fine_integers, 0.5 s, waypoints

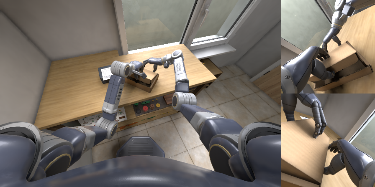R 647 -54 846, -4 40 -92, 49 81 33, 72, tips 15 3 124, 21 91 125, 4 90 126, -13 91 121, -27 93 108. L 558 9 900, 22 -10 -97, -88 42 -24, 54, tips 15 -12 124, 21 -80 126, 4 -83 125, -12 -81 121, -28 -81 110. Base. Head 0 58. Camera 103 0 1377, 53 0 -85, 0 -100 0
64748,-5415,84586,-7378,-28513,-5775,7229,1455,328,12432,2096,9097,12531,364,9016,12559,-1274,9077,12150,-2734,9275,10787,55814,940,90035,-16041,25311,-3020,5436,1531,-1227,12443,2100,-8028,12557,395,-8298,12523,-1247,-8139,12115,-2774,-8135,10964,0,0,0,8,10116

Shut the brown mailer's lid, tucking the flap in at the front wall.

64646,-5350,84544,-7319,-28506,-5777,6686,1526,922,12496,2107,8640,12534,364,8816,12509,-1271,9095,12149,-2726,9217,10811,55962,862,90007,-16011,25281,-3077,2784,1577,-2912,12220,2107,-6868,12431,395,-7554,12437,-1246,-7885,12115,-2753,-7509,10961,-3,-2,-1,-17,10103
